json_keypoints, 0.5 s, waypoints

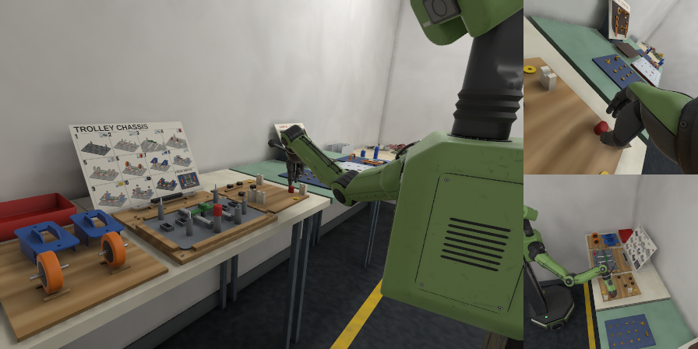R 528 -607 60, 0 0 -100, 8 -100 0, 37, tips 15 21 124, 23 73 125, 7 73 125, -10 40 66. Base. Camera 129 464 383, 44 -86 -26, -88 -46 6
{"arm": {"points": [527.3, -607.4, 180.0, 525.2, -578.6, 60.1, 530.0, -635.3, 59.9], "thumb": [14.7, 21.2, 124.5], "index": [23.3, 73.1, 124.9], "middle": [6.5, 72.9, 125.2], "ring": [-10.0, 40.0, 65.7]}, "base": [0.0, 0.0, 0.000]}

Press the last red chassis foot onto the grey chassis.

{"arm": {"points": [526.6, -606.3, 153.5, 525.5, -578.5, 33.4, 529.5, -635.1, 33.6], "thumb": [14.8, 21.3, 124.5], "index": [23.3, 73.2, 124.9], "middle": [6.3, 72.4, 125.4], "ring": [-10.0, 40.0, 65.8]}}
